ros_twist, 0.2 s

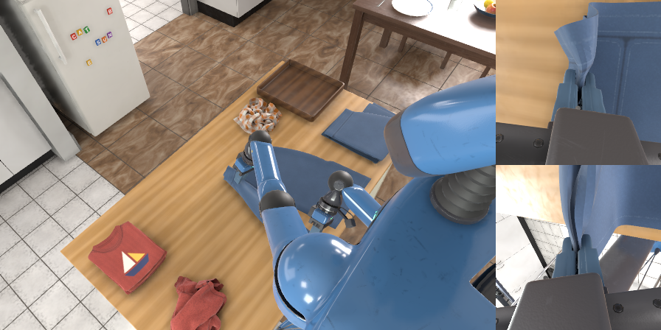R 283 -33 112, -21 61 -77, 16 -75 -64, 7. L 651 -2 74, 16 32 -93, 10 -95 -31, 8. Base. Camera -19 407 1213, 50 -33 -80, -58 -81 -2

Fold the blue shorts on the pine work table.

right_twist: {linear: {x: 0.000, y: 0.000, z: 0.000}, angular: {x: 0.00, y: 0.00, z: 0.00}}
right_gripper: {position: 0.007}
left_twist: {linear: {x: 0.000, y: 0.000, z: 0.000}, angular: {x: 0.00, y: 0.00, z: 0.00}}
left_gripper: {position: 0.007}
cmd_vel: {linear: {x: 0.028, y: -0.232}, angular: {z: 0.20}}
